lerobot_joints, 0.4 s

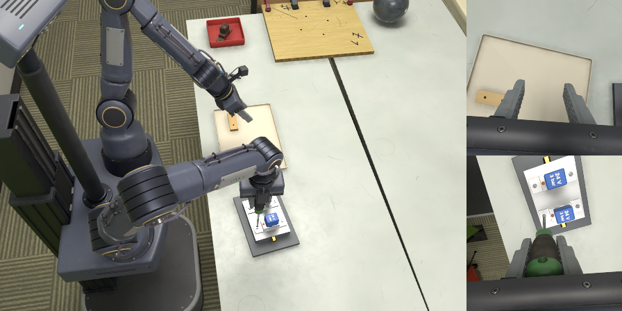R joints -6 24 13 100 -27 66 124, 442 -149 198, 0 0 -100, 100 -5 0, 31. L joints -2 12 5 126 -69 23 71, 458 207 166, 54 1 -84, 14 -99 8, 51. Torso joints 441. Base. Camera 301 -703 1220, 7 57 -82, 99 -13 0
{"right_j1.pos": -5.8, "right_j2.pos": 23.6, "right_j3.pos": 12.8, "right_j4.pos": 99.8, "right_j5.pos": -26.6, "right_j6.pos": 65.9, "right_j7.pos": 123.6, "right_grip.pos": 29, "left_j1.pos": -2.5, "left_j2.pos": 12.1, "left_j3.pos": 4.6, "left_j4.pos": 126.5, "left_j5.pos": -69.5, "left_j6.pos": 23.4, "left_j7.pos": 71.1, "left_grip.pos": 46, "t1.pos": 441.4, "forward.pos": 0.0, "left.pos": 0.0, "turn_left.pos": 0.0}

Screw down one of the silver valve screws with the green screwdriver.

{"right_j1.pos": 1.6, "right_j2.pos": 24.3, "right_j3.pos": 22.8, "right_j4.pos": 99.6, "right_j5.pos": -30.3, "right_j6.pos": 68.1, "right_j7.pos": 79.9, "right_grip.pos": 1, "left_j1.pos": -2.4, "left_j2.pos": 12.0, "left_j3.pos": 4.7, "left_j4.pos": 126.5, "left_j5.pos": -69.2, "left_j6.pos": 23.5, "left_j7.pos": 70.8, "left_grip.pos": 46, "t1.pos": 440.7, "forward.pos": 0.0, "left.pos": 0.1, "turn_left.pos": 0.0}
